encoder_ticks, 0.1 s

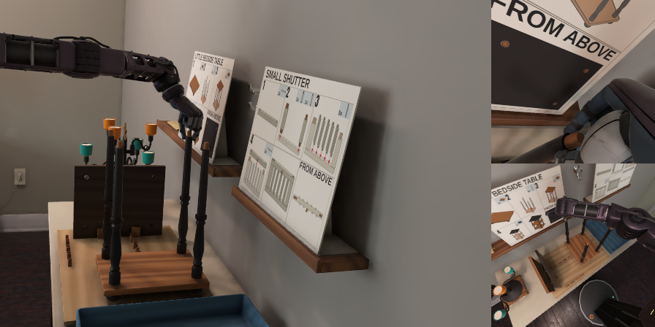R joints 88 -9 -101 30 61 -77 83, 677 5 415, 0 -1 -100, 79 -62 1, 8, tips 10 23 104, 13 51 106, 5 37 54, -8 34 49, -18 34 44. Torso joints 902. Base. Camera 272 -1473 707, 36 91 -23, 93 -35 9
3051,1943,902,2384,2740,1176,2994,8,10,23,104,13,51,106,5,37,54,-8,34,49,-18,34,44,902,0,0,2048

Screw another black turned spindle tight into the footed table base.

3076,2036,868,2556,2770,1250,2939,13,11,19,104,13,56,106,5,37,56,-8,34,50,-18,34,45,905,0,0,2048
